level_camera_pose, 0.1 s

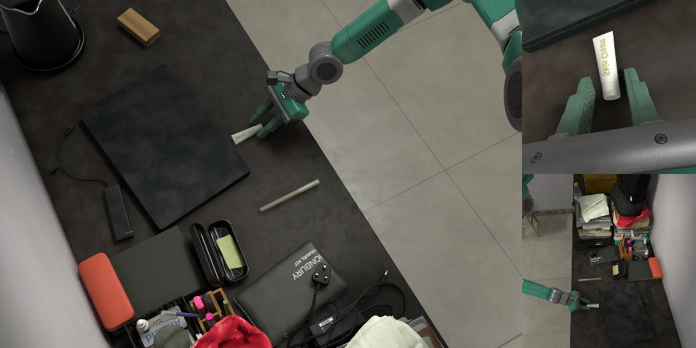R -13 1282 718, -66 68 -32, -44 0 90, 32. Base. Camera 2050, -1 91 42, 100 1 0
R497820430434568468456500590032 B500500500

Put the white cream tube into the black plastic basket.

R497820430434568468456500590029
